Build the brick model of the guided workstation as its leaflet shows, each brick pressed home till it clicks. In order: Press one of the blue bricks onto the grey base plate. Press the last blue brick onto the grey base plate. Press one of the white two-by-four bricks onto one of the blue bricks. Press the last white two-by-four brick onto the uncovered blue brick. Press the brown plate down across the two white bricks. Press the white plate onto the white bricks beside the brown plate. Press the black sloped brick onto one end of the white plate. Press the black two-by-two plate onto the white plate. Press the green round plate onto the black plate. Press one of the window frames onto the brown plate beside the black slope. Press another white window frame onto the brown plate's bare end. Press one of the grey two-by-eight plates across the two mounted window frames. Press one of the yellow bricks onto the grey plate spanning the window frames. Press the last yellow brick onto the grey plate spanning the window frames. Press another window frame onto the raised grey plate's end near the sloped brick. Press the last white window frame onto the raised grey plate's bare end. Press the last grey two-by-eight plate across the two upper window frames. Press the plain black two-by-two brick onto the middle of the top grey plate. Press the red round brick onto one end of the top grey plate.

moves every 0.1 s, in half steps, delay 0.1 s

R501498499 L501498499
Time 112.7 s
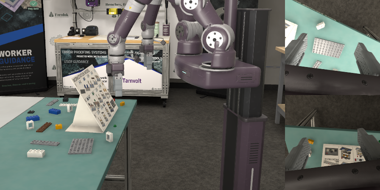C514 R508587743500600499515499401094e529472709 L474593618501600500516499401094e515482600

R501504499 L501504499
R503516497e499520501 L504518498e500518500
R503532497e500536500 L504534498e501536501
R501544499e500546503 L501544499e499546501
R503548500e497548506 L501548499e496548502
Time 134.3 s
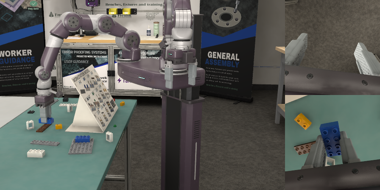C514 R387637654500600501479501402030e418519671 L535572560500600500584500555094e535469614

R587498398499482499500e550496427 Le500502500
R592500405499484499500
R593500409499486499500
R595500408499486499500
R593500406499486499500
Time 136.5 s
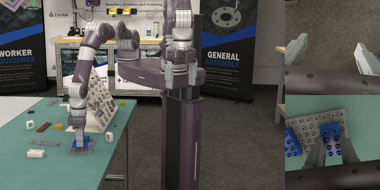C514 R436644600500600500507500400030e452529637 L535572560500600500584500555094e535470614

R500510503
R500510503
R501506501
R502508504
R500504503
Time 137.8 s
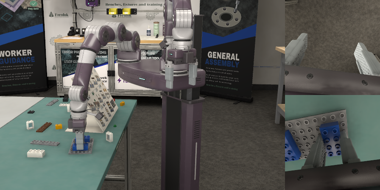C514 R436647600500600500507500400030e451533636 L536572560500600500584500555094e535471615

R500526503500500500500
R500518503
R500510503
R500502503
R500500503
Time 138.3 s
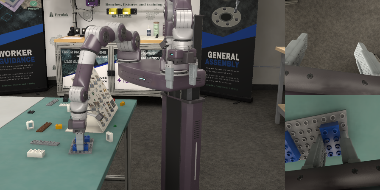C514 R436648600500600500507500400030e451534636 L536572560500600500584500555094e535471615

hold
hold
hold
R500500503500500500518
hold
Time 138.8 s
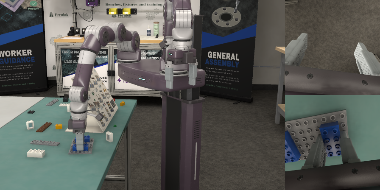C514 R436648600500600500507500400030e451533636 L535572560500600500584500555094e535471615

hold
R501498501
R500492503
R496464504
R482438511500498500500
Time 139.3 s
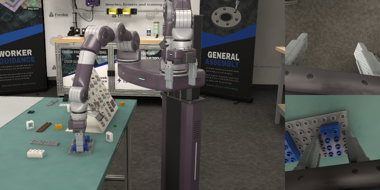C514 R436648600500600500507500400048e451533636 L535572560500600500584500555094e535471615

R443440527500494500500
R400460545500490500500
R378480554500486500500
R373492557500484500500
R373496557501484501500
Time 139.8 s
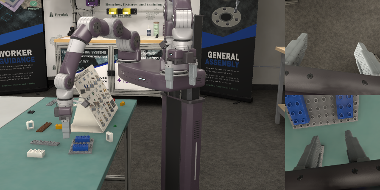C514 R417636608500600500514499401048e441524644 L535572560500600500584500555094e535471615

R375496557501484501500
R376498560500482503500
R376498566500480503500
R389498583501480501500
R412498601501480501500
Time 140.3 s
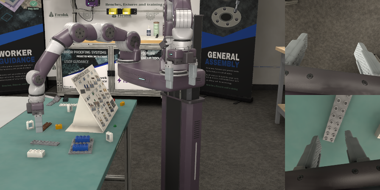C514 R384636623500600500530499405048e423532657 L535572560500600500584500555094e535471615

R446500619500478503500
R481498631500478503500
R510498638501478501500
R527498637501478501500
R534498636500476500500
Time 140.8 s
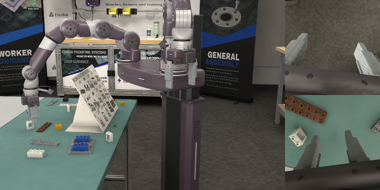C514 R372636655500600499549500413048e413525675 L535572560500600500584500555094e535471615

R535500637501476499500
R535500637503478500500
R535500634503478500500
R536498636503476500500
R535498637503476500500
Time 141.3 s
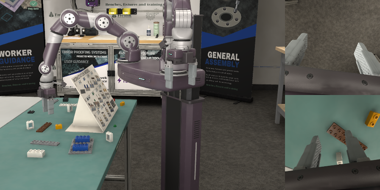C514 R381636690499600499566500425048e412515696 L535572560500600500584500555094e535471615

R535500637503478500500
R538500637501478499500
R536498636501478499500
R537498638503480500500
R536500636503480500500
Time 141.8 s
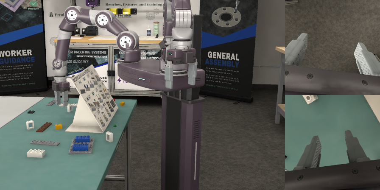C514 R390636727500600499581499441048e414513722 L535572560500600500584500555094e535471615

R536500636503480500500
R536498636503482500500
R536498636503482500500
R537498638504482498500
R535500634504484498500
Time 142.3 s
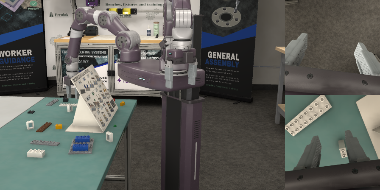C514 R399636763499600498590500457048e424514747 L535572561500600500584500555094e535471615

R535502626503486500500
R531506615503488500500
R521518581503492500500
R512528546
R505520521503498500500
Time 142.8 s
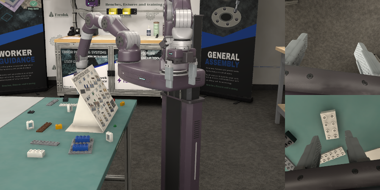C514 R407638793500600499595500468048e433523764 L535572561500600500584500555094e535471615

R503506506
hold
hold
hold
hold
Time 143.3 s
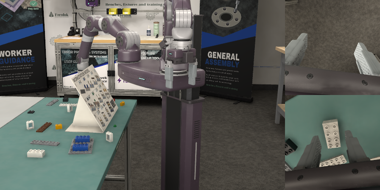C514 R408641796500600500595500469048e433526766 L535572561500600500584500555094e535471615

hold
hold
R501498496
hold
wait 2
R498510496500504500500
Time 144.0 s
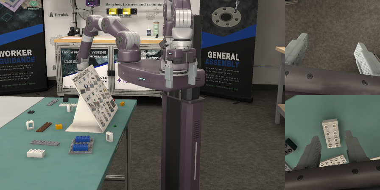C514 R408641795500600500595500469048e433526766 L535572561500600500584500555094e535471615

R495524493500506500500
R495532493
R498534496500502500500
R501526499
R501512499
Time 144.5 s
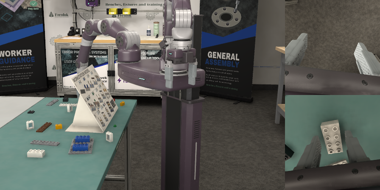C514 R407648794500600499594500466048e432531766 L535572561500600500584500555094e535471615

hold
R501500499
hold
R501498499
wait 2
R501498499500500500460
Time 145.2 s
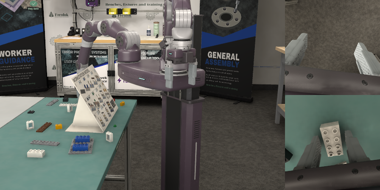C514 R407649795500600499594500466048e432533766 L535572561500600500584500555094e535471615

R501498499500500500460
R501498499501500501460
hold
R501494496
R495472482
